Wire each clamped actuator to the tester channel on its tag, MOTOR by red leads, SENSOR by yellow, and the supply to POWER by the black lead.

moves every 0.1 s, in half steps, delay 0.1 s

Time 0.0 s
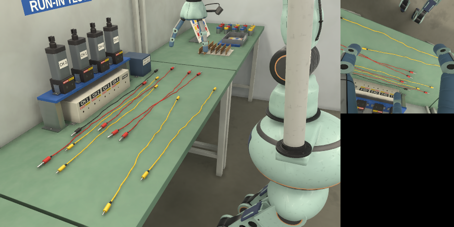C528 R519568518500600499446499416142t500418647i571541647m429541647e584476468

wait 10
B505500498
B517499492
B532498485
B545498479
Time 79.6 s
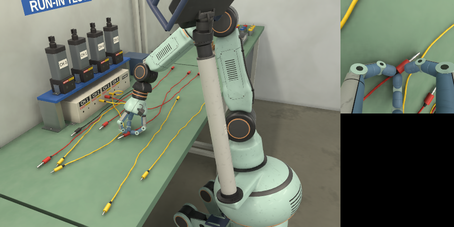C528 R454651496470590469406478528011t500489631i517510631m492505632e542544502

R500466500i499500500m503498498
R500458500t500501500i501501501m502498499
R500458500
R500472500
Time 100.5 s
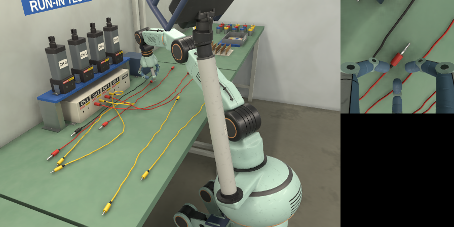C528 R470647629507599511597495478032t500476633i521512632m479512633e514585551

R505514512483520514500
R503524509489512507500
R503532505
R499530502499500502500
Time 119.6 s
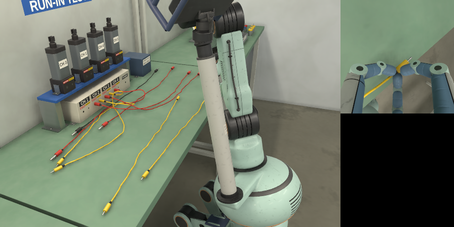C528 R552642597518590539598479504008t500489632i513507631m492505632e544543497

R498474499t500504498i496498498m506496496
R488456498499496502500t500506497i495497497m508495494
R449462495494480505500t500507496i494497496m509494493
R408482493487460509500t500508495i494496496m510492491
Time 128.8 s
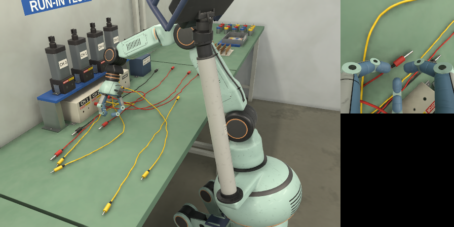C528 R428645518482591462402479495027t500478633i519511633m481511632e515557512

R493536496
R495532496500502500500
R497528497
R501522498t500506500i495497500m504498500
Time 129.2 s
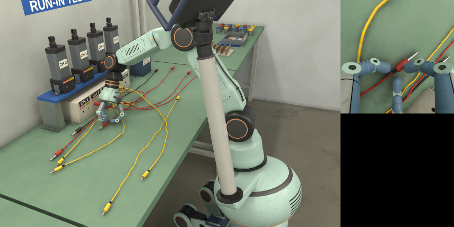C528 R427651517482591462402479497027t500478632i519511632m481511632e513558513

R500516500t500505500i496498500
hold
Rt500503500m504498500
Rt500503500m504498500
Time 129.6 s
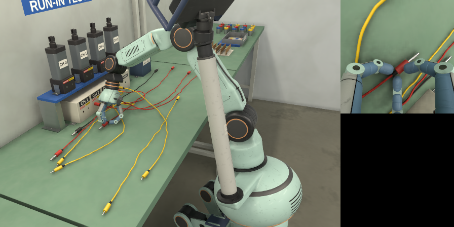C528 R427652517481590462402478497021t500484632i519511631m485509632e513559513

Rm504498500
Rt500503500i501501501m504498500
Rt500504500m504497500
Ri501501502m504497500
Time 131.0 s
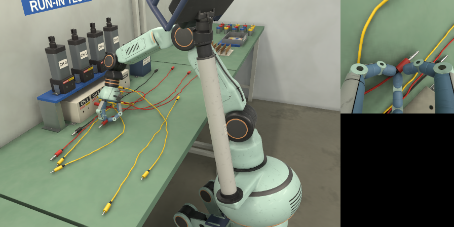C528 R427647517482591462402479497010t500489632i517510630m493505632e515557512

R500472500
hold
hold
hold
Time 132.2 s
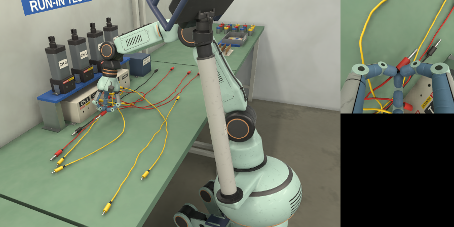C528 R428637517484597479406492534004t500491632i511506627m494507633e520553507

R504498499517560493500t500512492i493496497m515488486
R505500497515560500500t500513491i492496496m517486484
R503500497513560506500t500514490m517486483
R503500497512558510500i492497496m517485483
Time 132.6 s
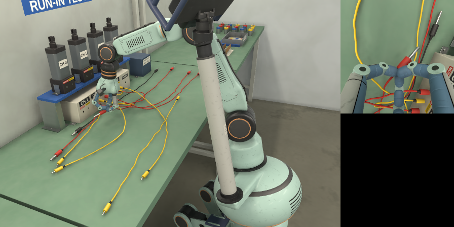C528 R429637518482598498430489571000t500493632i508503626m496507633e524550504

R501498496511558514500m517485482
R501498496509558517500t500514489i491497495
R499498496506558523500
R498498493500554527500
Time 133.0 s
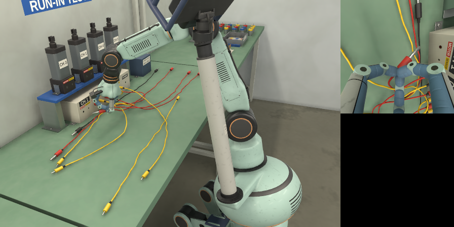C528 R429636517475595516468476592000t500494633i508503627m496508634e528548502

R496500493497550530500
R484510497496542528500
R472524504496532522500
R463534512498518512500t500511492i495499498m513486487
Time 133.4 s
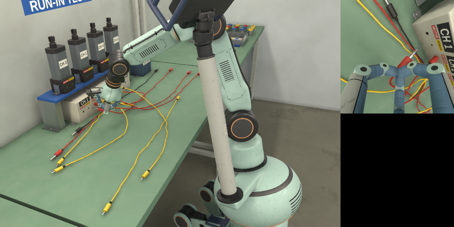C528 R427638517463589525506475597000t500494633i508503627m496508634e529547502

R464534514t500510493
R478520510
Rt500511492
hold
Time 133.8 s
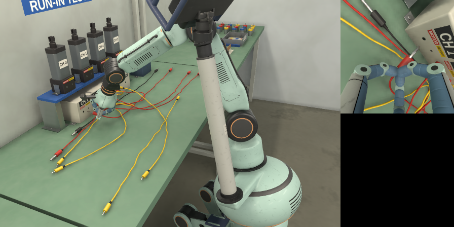C528 R420643519461588527512476596000t500494633i509503627m496508634e524550502

hold
hold
R500500500
hold
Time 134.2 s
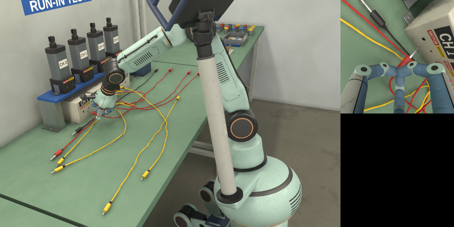C528 R421643519461588527512476596000t500494633i509503627m496508634e524550502

hold
hold
hold
hold
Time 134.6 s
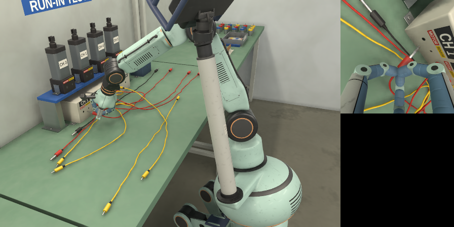C528 R421643519461588527512476596000t500494633i509503627m496508634e524550502

hold
hold
hold
hold
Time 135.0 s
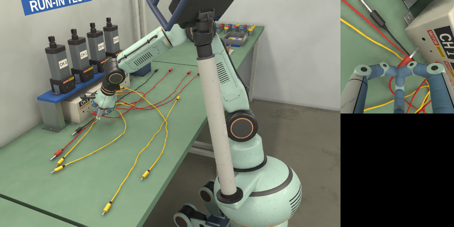C528 R421643519461588527512476596000t500494633i509503627m496508634e524550502

hold
R491500503497504495500
R482500505495506490500
R480502504495506488500
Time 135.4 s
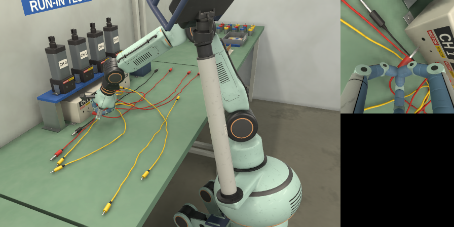C528 R419643520464589526513477596000t500494633i509503627m496508634e521551502

R484500504497504491500
R488500505497502495500
R488500505
R488500505
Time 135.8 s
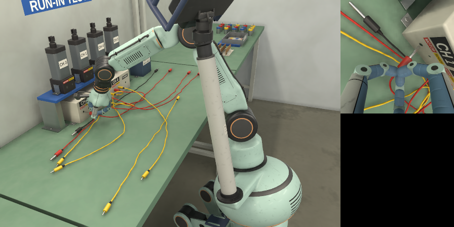C528 R416643521470592525514479597000t500494633i509503627m496508634e516554502

R491500503
R495500503
R498500501
hold
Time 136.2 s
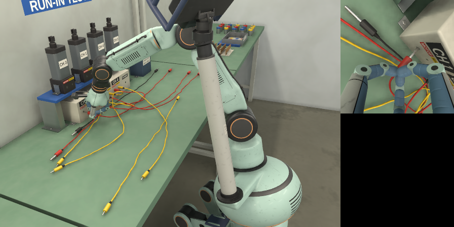C528 R414643521470592525514479597000t500494633i509503627m496508634e515554502

hold
R493500502501500502500
R486500506502500507500
R483500507506500514500
R483498509510500522500t500512491i494498497m514486485
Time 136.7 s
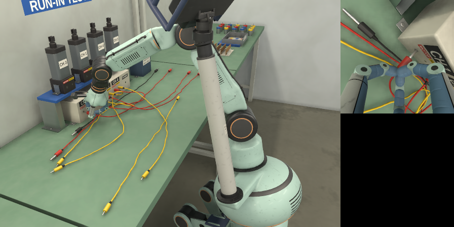C528 R413643522466591526515478596000t500494633i509503627m496508634e515554502

R483500509510500522500t500513490i492497496m516485484
R483500507507500517500t500514489i491496494m517484482
R476502510505500512500t500515488i490496493m518483481
R474502511
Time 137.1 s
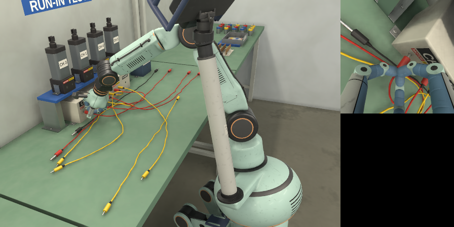C528 R410643523455583532518474595000t500494633i508503628m496508634e517553502

R480500511
hold
hold
R494500505t500513490i492497495m517486483
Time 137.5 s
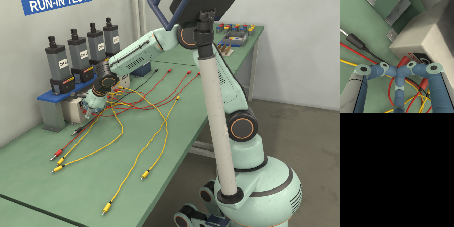C528 R408643524454583532519474595000t500493633i508503628m496508634e516554502

R499500502t500503495i498501499m506493491
R502502501500500500500t500491499i506506504m492501497
R504498499t500487500i509507505m486502499
R511484497t500486501m486504500
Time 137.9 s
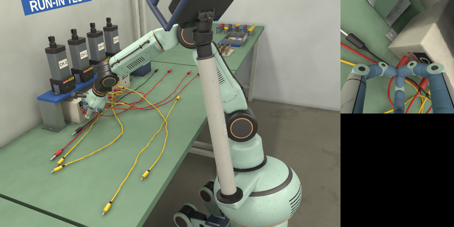C528 R409643524454583532519474595009t500487632i511506630m491508631e517553502

R521466492t500492501i508505504m490502501
R540456485t500498500i503502501m496501500
R561456485498502499500t500499500i502502500m497500500
R584468513497518497500
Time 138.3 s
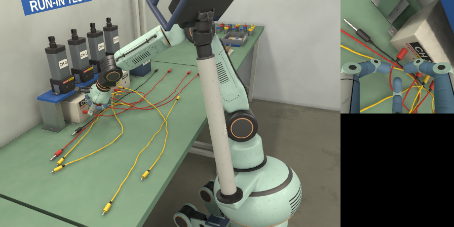C528 R417634521454583532519474595026t500479633i518510633m482510632e527548502

R597484544493536494500
R601496566492546493500
R600502572493550494500
R599502574493550494500
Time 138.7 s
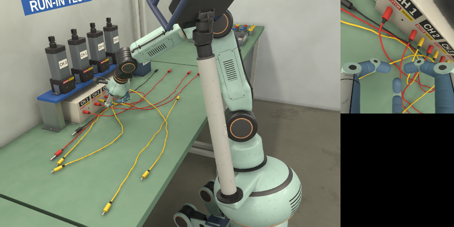C528 R439632534468586540546478586028t500478633i519511633m481511633e540544502

R601502572493550494500
R606502572493552494500
R607502568493552494500
R606502563495552496500
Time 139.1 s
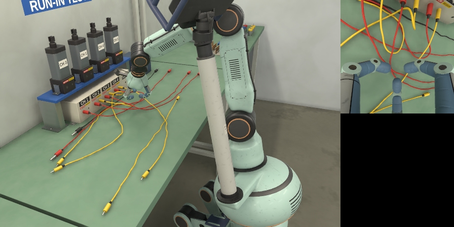C528 R463633549487589544574480564028t500478633i519511633m480511633e548543500

R607500561497552497500
R609502560497552495500
R608508558497552495500
R602524556497544497500
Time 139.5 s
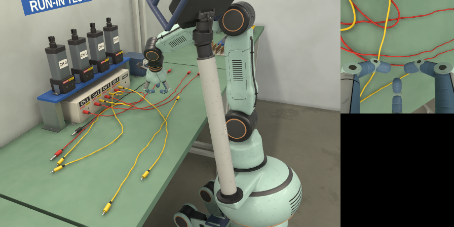C528 R490634563507591542594480528028t500478633i519511633m480511633e553542496

R593538551499532498500
R568542539501516498500
R542538525501506498500
R519524512
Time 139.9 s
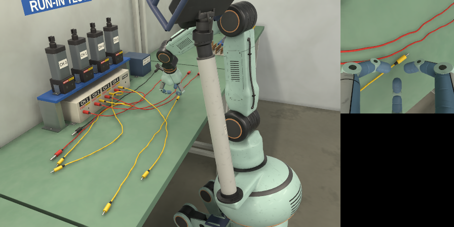C528 R502642570512591540596479518028t500478633i519511633m480511633e552542494

hold
R502500501
hold
R499504502
R500520506
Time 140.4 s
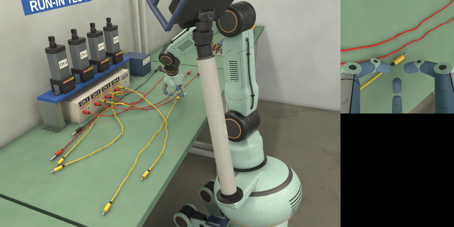C528 R503643570512591541596479518028t500478633i519511633m480511633e551542494

R503534509500502500500
R505538510
R503532509
R501526504
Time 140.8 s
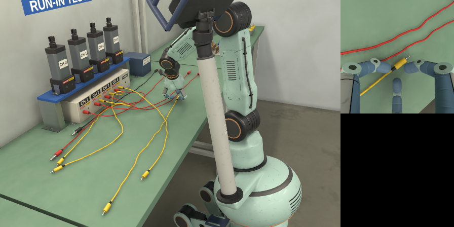C528 R504650572513591540596479517028t500478633i519511633m480511633e547543498

R500520500t500506500i496497500m505498500
R501514498m504498500
R502514501i496497500m503497501
Rt500503501i496497500m502497501
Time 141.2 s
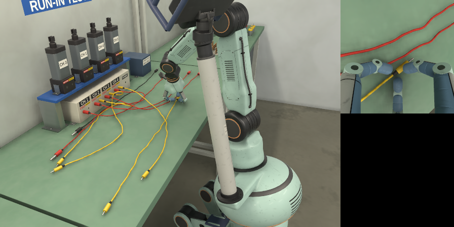C528 R503652572512591541596480517020t500484632i517510632m485510632e546543499

Rt500503501m503497501
Rt500503501i496498501
Rt500503501m503497501
Rt500503500m503497500
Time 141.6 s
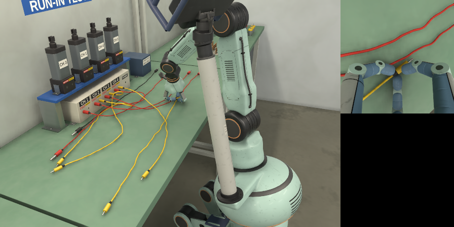C528 R504652572512591541596480517013t500488632i515508631m488507632e546543499

Rt500504500i497498501m504497500
R502512501499500498500t500504500i501501501m502499500
Rt500500499i500500501m501499499
Rt500502498i496498499m504497497
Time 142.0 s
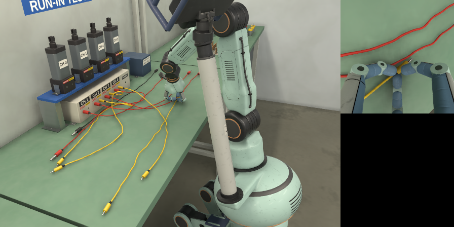C528 R504652572512590541596479517009t500490632i514508631m491506633e546543499

Rt500502498m505496497
R502502501
R502492501
R500478500m504497497
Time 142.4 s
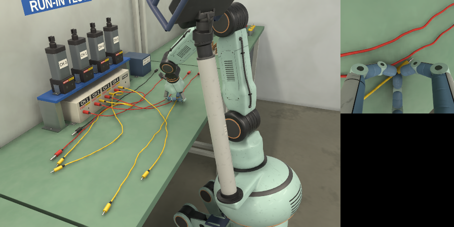C528 R504652572513591540596479517007t500490632i512507630m492506632e546543498

R500466500t500503499
R500458500t500502499i500500501m502498498
R500458500
R500474500t500502499m503497498
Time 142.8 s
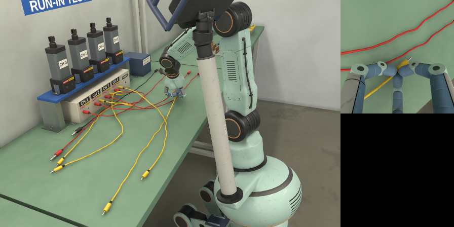C528 R504644572513591540596479517006t500490632i510506630m492506633e550542495

R500490500
hold
hold
R496476499t500504498i499499499m504496496
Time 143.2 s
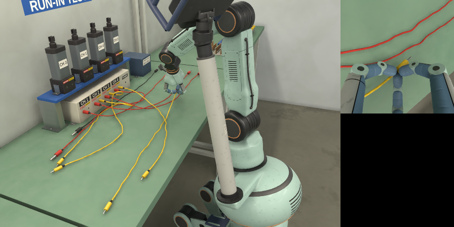C528 R504642572513591540596479517006t500490632i511506630m492506633e550542495

R487452494500496500500t500507496i495497497m508494493
R456460474492478506500t500510494i491494494m512492490
R423480456484458510500m512491489
R405494446484448512500t500510493i493496496m513490489
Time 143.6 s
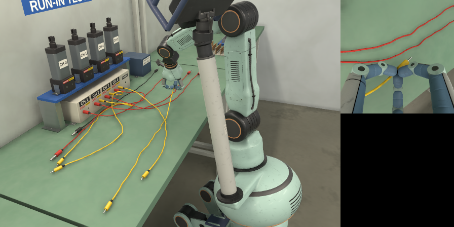C528 R497635568506592538594482529001t500492632i507504628m493507633e554541493

R396498442485446514500t500511492i492495494m515489487
R393500439487444517500t500513491i490494493m516488485
R396500437488444517500t500513490i489494492m517487484
R398500436490446518500t500513490
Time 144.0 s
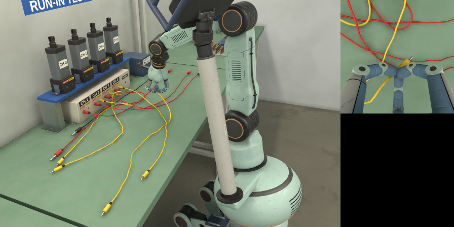C528 R474634555483595526575496566000t500492632i507503628m494507633e552542496

R396498435494448519500
R396498435496450522500t500514490m517486483
R397498433499450523500
R397504431501452523500
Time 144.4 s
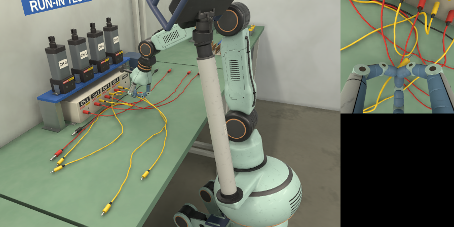C528 R451633541463592512545507589000t500493632i507503629m495508634e547543500

R397512433503454524500i488494491
R400528449502462521500
R409540468501472517500
R428542491501484511500
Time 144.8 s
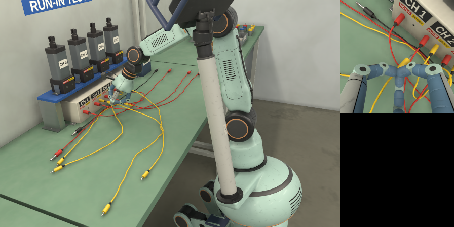C528 R429637529447585500515509598000t500493633i507503629m495508634e534546504

R452536506
R477522508
R493508504t500511492i492496494m513488487
Rt500510493i492496495m512488488
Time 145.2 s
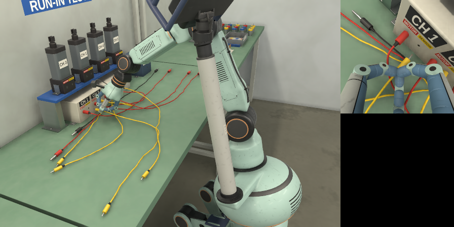C528 R420643529445583498510509599000t500493633i507503629m495508634e528549507

hold
R498500499
R489498503
R479496506499498498500
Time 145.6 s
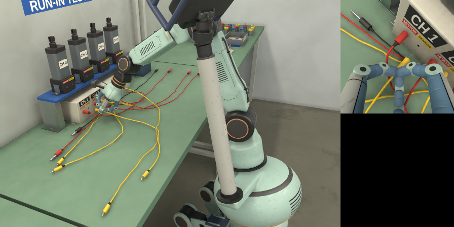C528 R420643529445583498510509599000t500493633i507503629m495508634e527550507

R477496506499498496500
R484498506
R488498505
R490500505
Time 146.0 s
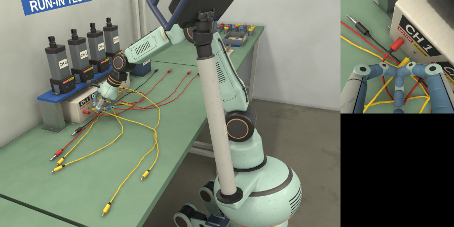C528 R415643530446584497510509599000t500493633i507503629m495508634e523551508

R493502502
hold
hold
hold
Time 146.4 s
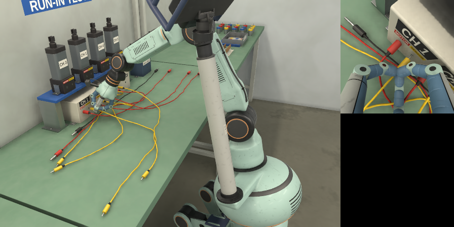C528 R414643531446584497510509599000t500493633i507503629m495508634e523552508

R496500501501500502500
R493500502502500507500
R493500502506500514500t500511492i491496494m513487487
R493500504508500521500t500513490i489495492m515487484
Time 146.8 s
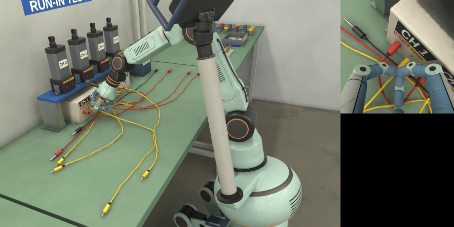C528 R413643531442581499509508599000t500493633i507503629m495508634e524551508

R491500503507500519500t500514490i488494491m517486483
R490498505505500512500t500514489i487493490m517485482
R483498507
R478498510501500502500m518485481
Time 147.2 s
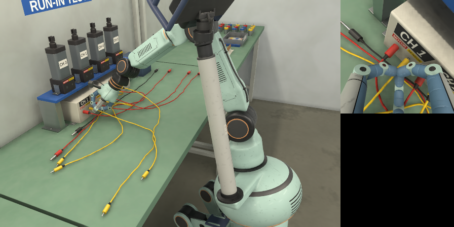C528 R412643532435576502508505600000t500493633i506503629m494508634e524551508

R480498511
hold
hold
R493500502i488494490m518486482
R500500500t500509493i493497494m512490487
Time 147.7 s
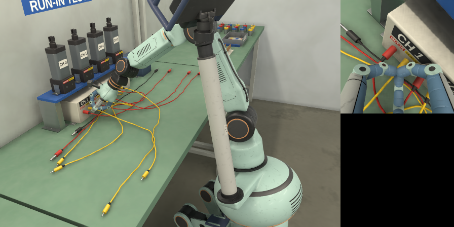C528 R411642532434575502508505600000t500492633i506503629m494507634e524551508

R502502499t500497498i503502500m499497495
R502498499t500488500i510506503m490502498
R510484495t500487501i510507504m488503499
R520466489t500489501i508506503m487504500
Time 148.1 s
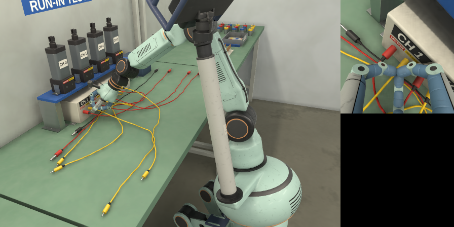C528 R412642532434575502509505600010t500486632i511506630m490507632e526550507

R538458484t500496500i504503501m494502501
R556456488t500498499i504502500m497502500
R571462519500502494500t500499500
R576470559500504487500i502501500
